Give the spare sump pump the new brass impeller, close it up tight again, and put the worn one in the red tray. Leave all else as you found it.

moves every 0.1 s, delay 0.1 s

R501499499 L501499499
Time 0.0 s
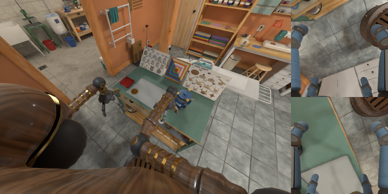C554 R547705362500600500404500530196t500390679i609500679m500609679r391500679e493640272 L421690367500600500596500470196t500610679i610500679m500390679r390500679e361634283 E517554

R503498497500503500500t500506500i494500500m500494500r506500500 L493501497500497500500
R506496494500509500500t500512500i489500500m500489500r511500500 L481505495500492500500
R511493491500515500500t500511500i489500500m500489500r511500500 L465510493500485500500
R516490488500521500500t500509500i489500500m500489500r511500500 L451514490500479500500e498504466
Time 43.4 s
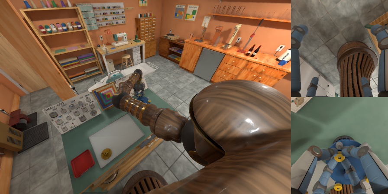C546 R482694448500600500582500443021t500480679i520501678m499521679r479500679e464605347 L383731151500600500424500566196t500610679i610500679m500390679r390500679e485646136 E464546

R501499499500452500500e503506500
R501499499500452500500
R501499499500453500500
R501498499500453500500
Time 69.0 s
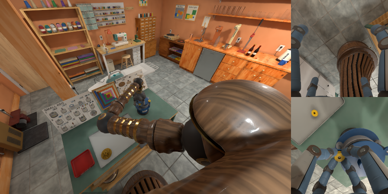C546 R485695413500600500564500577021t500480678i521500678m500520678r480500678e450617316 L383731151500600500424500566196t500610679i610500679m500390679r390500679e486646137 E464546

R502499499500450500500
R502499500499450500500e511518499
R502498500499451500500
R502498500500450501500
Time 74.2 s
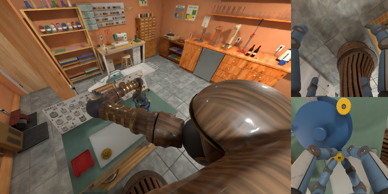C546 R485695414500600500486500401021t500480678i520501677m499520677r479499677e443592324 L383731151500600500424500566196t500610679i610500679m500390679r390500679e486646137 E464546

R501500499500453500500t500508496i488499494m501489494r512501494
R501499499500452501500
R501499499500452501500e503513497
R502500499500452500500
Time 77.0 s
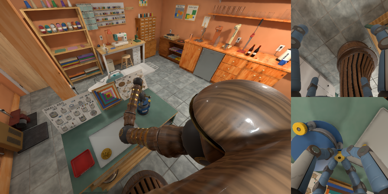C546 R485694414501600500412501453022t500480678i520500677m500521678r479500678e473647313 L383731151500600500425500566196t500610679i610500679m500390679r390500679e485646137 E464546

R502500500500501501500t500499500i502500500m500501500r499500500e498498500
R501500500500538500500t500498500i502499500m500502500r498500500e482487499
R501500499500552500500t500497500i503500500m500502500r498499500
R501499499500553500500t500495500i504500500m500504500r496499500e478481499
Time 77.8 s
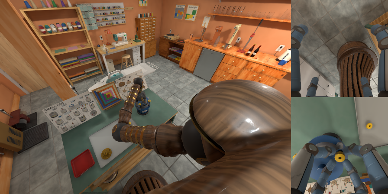C546 R485694414500600500410500544034t500473678i526500678m500527678r473500678e464639313 L383731151500600500424500566196t500610679i610500679m500390679r390500679e485646137 E464546

R501500500500552500500i502500501r498500501
R501499500500552500500m500501500
R501499499500551500500e485477503
R501499499500550500500i501500500m500501500
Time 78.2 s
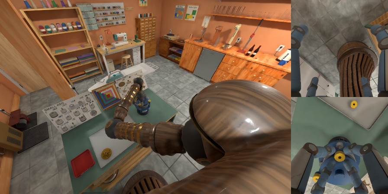C546 R485694414500600500469500595037t500472679i528500679m500528679r472500679e457630314 L383731151500600500424500566196t500610679i610500679m500390679r390500679e485646137 E464546

R501499500500550499500
R502499500500550499500e489479505
R501499500500549500500
R501499500500549500500
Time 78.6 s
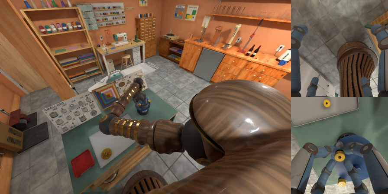C546 R485694414500600500544500590038t500472679i528500679m500529679r472500679e451620316 L383731151500600500424500566196t500610679i610500679m500390679r390500679e485646137 E464546

R502500500500549500500e492481505
R502500499500550500500
R501499499500550500500
R501499500500549500500e494481505
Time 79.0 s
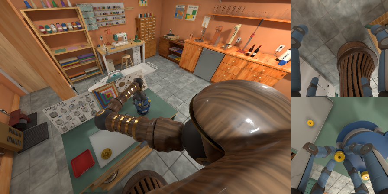C546 R485694413500600500594500535038t500472679i528500679m500529679r472500679e448611318 L383731151500600500424500566196t500610679i610500679m500390679r390500679e485646137 E464546

R501499500500549500500
R502499500500549500500
R502500500500548500500e496485504
R501499500500548500500
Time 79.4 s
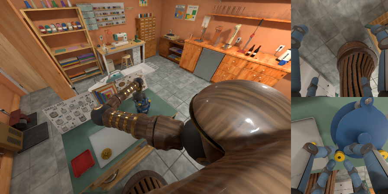C546 R485694414500600500592500461038t500472679i528500679m500529679r472500679e445604320 L383731151500600500424500566196t500610679i610500679m500390679r390500679e486646137 E464546

R501499499500547500500
R502499499500547499500e497486504
R501499500500547499500
R501499500500547500500t500503500i498500500m500498500r502500500
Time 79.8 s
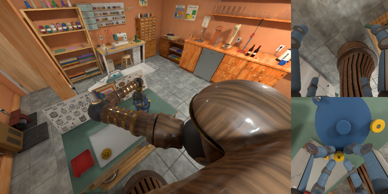C546 R485694414500600500543500410038t500472679i528500679m500529679r472500679e444597322 L383731151500600500425500566196t500610679i610500679m500390679r390500679e485646137 E464546

R501500500500548500500t500508500i493500500m500493500r508500500e499487505
R502500500500548500500t500509500i492500500m500491500
R502500500500535500500t500504498i494500498m500495498r506500498
R501499499500515500500t500501500i498500500m500498500r502500500
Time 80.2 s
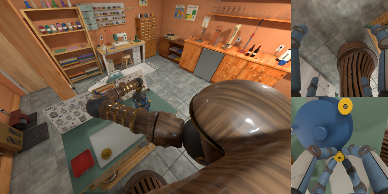C546 R485694414500600500474500403024t500479679i522500679m500523679r477500679e443592324 L383731151500600500424500566196t500610679i610500679m500390679r390500679e486646137 E464546

R501499499t500501500i498500500
Rt500506498i495500498m500494498r506500497
Rt500510495i489500494m500488494r512500493
R502500499500487500500t500508496m500490495r511500494
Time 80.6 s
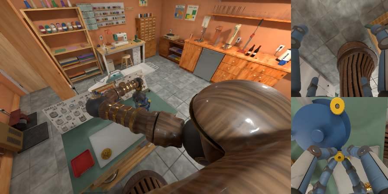C546 R485694414500600500468500405023t500479679i521500679m500521679r479500679e443591324 L383731151500600500424500566196t500610679i610500679m500390679r390500679e486646137 E464546

R502499499500468500500i491501495e501506499
R502498499500456500500t500508496i490500495m501490495r511500495
R502499500500452500500t500510495i489500494m501489494r513501494
R502499499500452500500i488499494m501487494r514501493e502511497
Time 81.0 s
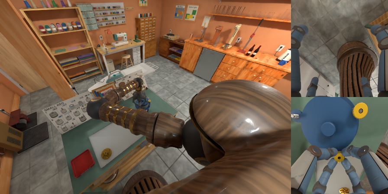C546 R485694413500600500517500401021t500480679i520500678m499521678r479499678e443594323 L383731151500600500424500566196t500610679i610500679m500390679r390500679e486646137 E464546

R502498499500452500500
R502499500500452501500m501488494
R502499499500452501500e503514497
R502498499500452500500
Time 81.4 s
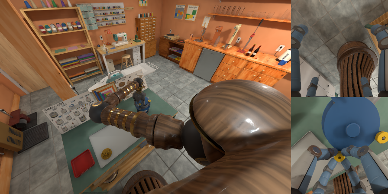C546 R485695414500600500579500438021t500480679i520500678m500520678r479499678e444600321 L383731151500600500424500566196t500610679i610500679m500390679r390500679e486646137 E464546

R502499499500452500500
R502499500500452500500e504514497
R502498500500452500500
R502498499500452501500
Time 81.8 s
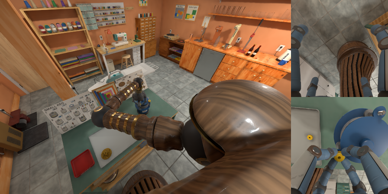C546 R485694414500600500600500507021t500480679i520500678m500520678r480499678e446606319 L383731151500600500424500566196t500610679i610500679m500390679r390500679e486646137 E464546

R502498499500451501500e507517497
R502499500500450500500
R502498500500450500500t500511494i487499493r513501493e508518497
R502498499500450500500
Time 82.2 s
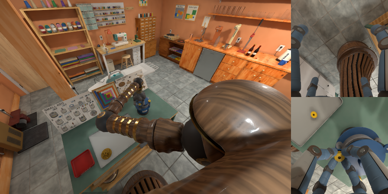C546 R485694413500600500568500573021t500480679i520500678m500520678r480500678e449614316 L383731151500600500424500566196t500610679i610500679m500390679r390500679e486646137 E464546

R502498500500451500500e509518497
R502498500500451500500
R502499500500450500500e511519498
R502500500499450500500
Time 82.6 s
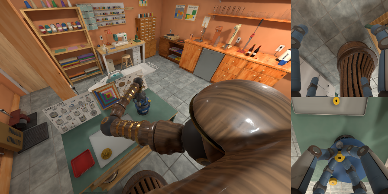C546 R485694414500600500499500600021t500480678i520500678m500520678r480500678e453623315 L383731151500600500424500566196t500610679i610500679m500390679r390500679e486646137 E464546

R501500500499449500500
R501500500500448501500e515521498
R502500499500448501500
R502499499500448500500e516520499
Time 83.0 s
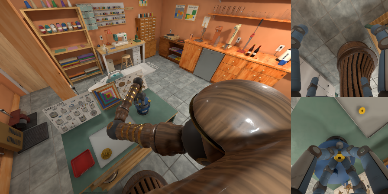C546 R485694414500600500429500570021t500480678i520500678m500520678r480500678e458632314 L383731151500600500424500566196t500610679i610500679m500390679r390500679e485646137 E464546

R502500500500448500500
R502500500500452501500
R502500500500470501500
hold
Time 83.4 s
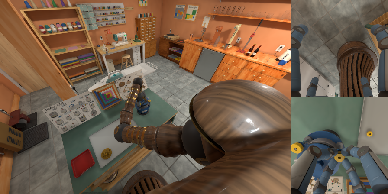C546 R485694414501600500400501504021t500480678i520500678m500521678r480500678e467641313 L383731151500600500424500566196t500610679i610500679m500390679r390500679e485646137 E464546

hold
Rt500508495i489499494m501489494r511500494
R501497499500500500500t500507497i491499496m501491496r508499496e496496501
R501489500e493492503
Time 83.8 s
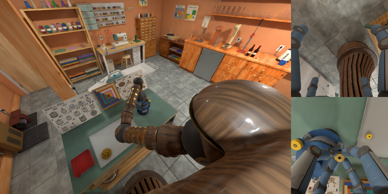C546 R485694414500600500400500501021t500480678i520500678m501521678r480501678e468643313 L383731151500600500424500566196t500610679i610500679m500390679r390500679e485646137 E464546

R499479499500502500500e487484503
R491477496500511500500i491499495e474471499
R480480492500521500500e469467494
R472492490500531500500t500509495i489499494m500489494r511500495e474474488
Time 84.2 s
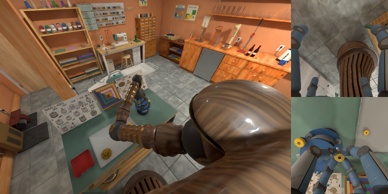C546 R481686413500600500401500512021t500480679i521500678m501521678r479500678e461635313 L383731151500600500424500566196t500610679i610500679m500390679r390500679e485646137 E464546

R468504489500539499500t500510494i487499493m500487493r512500493e479480485
R466512488499542499500r513500493e482483483
R466518487500541500500m501487493e485486483
R466526488500540500500t500510495e488489483
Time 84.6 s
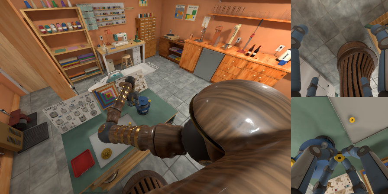C546 R467688408500600500424501565021t500480678i520500678m500520678r480500678e451626307 L383731151500600500424500566196t500610679i610500679m500390679r390500679e486646137 E464546

R468539488500537500500e493495487
R471549489500534501500e498502490
R474554490500532501500e502506494
R475555491501531500500e504507497
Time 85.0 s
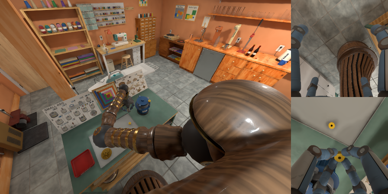C546 R453707403500600499470501595021t500480678i520500678m501520678r480500678e448623301 L383731151500600500425500566196t500610679i610500679m500390679r390500679e486646137 E464546

R477555492501531500500e505507500
R481553493501527501500e507510504
R488547495501515501500e510513507
R495538497501505501500
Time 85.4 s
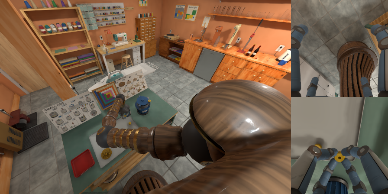C546 R443731400501600499511501599021t500480678i520500678m501520678r480500678e450626302 L383731151500600500424500566196t500610679i610500679m500390679r390500679e486646137 E464546

R500526499
R502516500t500506497i492500496m500492496r507500496
R502506500500500501500t500501499i499500499m500499499r501500499
Rt500499500i501500500m500501500r499500500
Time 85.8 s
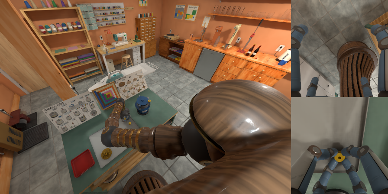C546 R442742399501600500513500599021t500480679i520500678m500521678r479500678e454631304 L383731151500600500424500566196t500610679i610500679m500390679r390500679e486646137 E464546

Rt500499500i502500500m500501500r499500500
Rt500498500i502500500m500502500r498500500
Rt500498500i502500500m500502500r498500500
Rt500494500i505500500m500506500r494500500
hold
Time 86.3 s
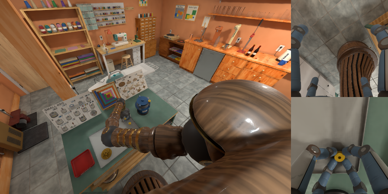C546 R442741399500600500513500599027t500477679i523500678m500523678r477500678e454631304 L383731151500600500424500566196t500610679i610500679m500390679r390500679e486646137 E464546

Rt500496500i504500500
hold
Ri502500501
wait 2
R501487500
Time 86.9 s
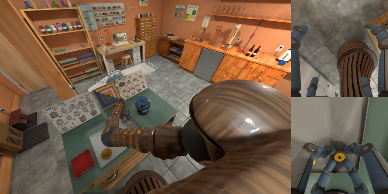C546 R442741399500600500513500599037t500472679i529500679m500528678r472500679e454631304 L383731151500600500424500566196t500610679i610500679m500390679r390500679e486646137 E464546

R502472500500501500500
R507456502500507500500e484480493
R514446505500515500500e481473496
R520443508500524500500e483472501
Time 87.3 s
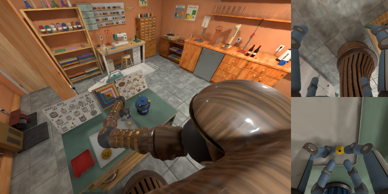C546 R443730400500600500517500598037t500472679i529500679m500528678r472500679e450627301 L383731151500600500424500566196t500610679i610500679m500390679r390500679e486646137 E464546

R524444509499529500500e485470506
R527444510499532499500e486468510
R529445511499533499500e488467513
R532452513499535499500e492470517
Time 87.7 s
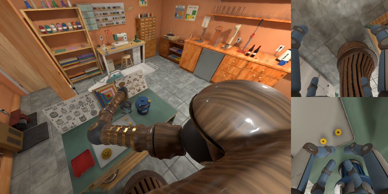C546 R452706404499600500555500583037t500472679i529500679m500528678r472500679e443614302 L383731151500600500424500566196t500610679i610500679m500390679r390500679e486646137 E464546

R535461515499537499500e496474521
R538474515499543500500e500479524
R540485516500549500500e503482526
R542492517500552499500e506485529
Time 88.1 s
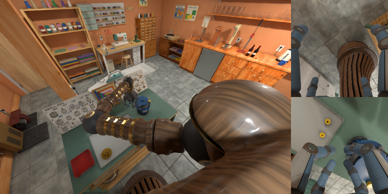C546 R467689410499600500592501539037t500472679i529500679m500528678r472500679e441602311 L383731151500600500424500566196t500610679i610500679m500390679r390500679e486646137 E464546

R542493517500553499500e508486530
R544493517500552500500e510488530
R544492517500552500500e512488531
R544493516500552499500e514488532
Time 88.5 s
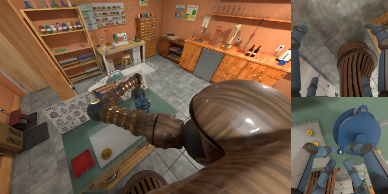C546 R485685417499600500592501461037t500472679i529500679m500528678r472500679e444595324 L383731151500600500424500566196t500610679i610500679m500390679r390500679e486646137 E464546

R543493517500551499500e515487531
R539494515500547500500
R534494513501540500500
R525495510501530499500
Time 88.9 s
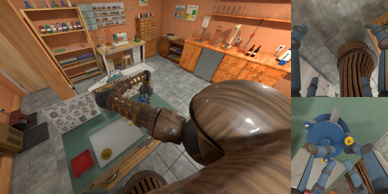C546 R503683424499600500539500408037t500472679i529500679m500528678r472500679e451590337 L383731151500600500424500566196t500610679i610500679m500390679r390500679e485646137 E464546

R516497506500520499500
R508498502500509500500
R503499500
hold
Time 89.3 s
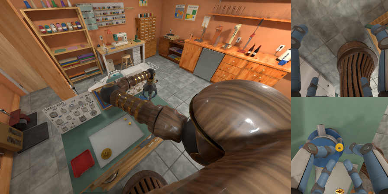C546 R510681427500600500507500400037t500472679i529500679m500528678r472500679e454589343 L383731151500600500424500566196t500610679i610500679m500390679r390500679e485646137 E464546

hold
R501500499500500500500
R501500499500501500500
R501504500500506500500
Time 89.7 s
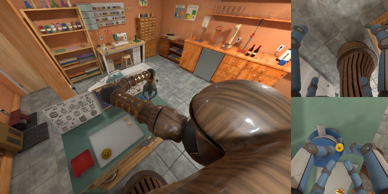C546 R510681427500600500507500400037t500472679i529500679m500528678r472500679e454589343 L383731151500600500424500566196t500610679i610500679m500390679r390500679e485646137 E464546

R501509500500511500500e501500501
R501512499500514500500
R501514499500516500500
R501515499500517500500
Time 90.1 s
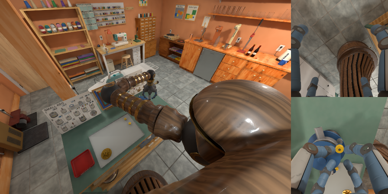C546 R510685427500600500493500400037t500472679i529500679m500528678r472500679e455589343 L383731151500600500424500566196t500610679i610500679m500390679r390500679e485646137 E464546

R501514499500517500500
R501514500501517500500
R501513500501516500500t500503500i497500500m500498500r502500500
R501510499500513500500t500508500i491500500m500492500r508500500e502501502
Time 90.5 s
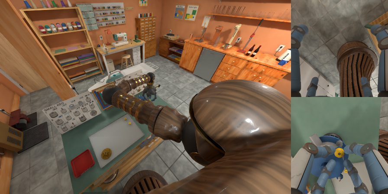C546 R510692427500600500467500406037t500472679i529500679m500528678r472500679e456592343 L383731151500600500424500566196t500610679i610500679m500390679r390500679e485646137 E464546

R501507499500509500500t500506500i494500499m500494500r506500500
R501504500500505500500t500505498i491500496m500492497r508500497
Rt500511494i483500491m500484492r516500492
Rt500515492i478500488m500479488r521500488
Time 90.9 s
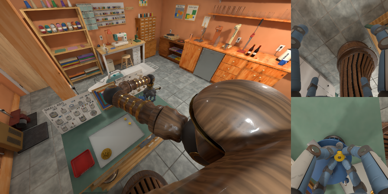C546 R510695427501600500453500412025t500478679i522500678m500522678r478500678e456593344 L383731151500600500424500566196t500610679i610500679m500390679r390500679e485646137 E464546

Ri480500489
R501498499500497501500
R501498499500480501500
R501499499500462500500e500508497
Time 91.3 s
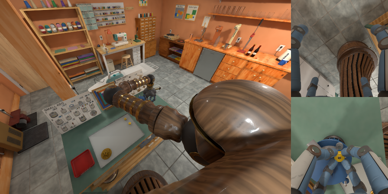C546 R510695427500600500455500411021t500480678i520500677m500520677r479500677e457593344 L383731151500600500424500566196t500610679i610500679m500390679r390500679e485646137 E464546

R501498499500453500500t500514492i479499488m501479488r521501488
R501498499500452500500t500515491i478499487m501477487r523501487
R501499499500453500500e501510496
R501498499500453500500
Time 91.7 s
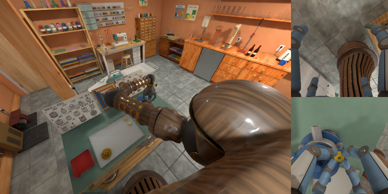C546 R510695427500600500518500402020t500480678i519501677m499520677r479499677e457598342 L383730151500600500424500566196t500610679i610500679m500390679r390500679e485646136 E464546

R501499499500452501500i478498487m502478487r523502486
R501499499500452501500e502512497
R501498499500452500500
R501499499500453500500
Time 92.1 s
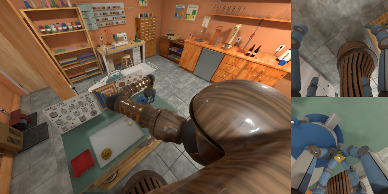C546 R510695427500600500579500438020t500480678i519500677m499520677r480499677e457603340 L383731151500600500425500566196t500610679i610500679m500390679r390500679e485646137 E464546

R501499499500453500500e503512496
R501498499500452501500
R501499499500451501500
R502499499500450500500e505516496
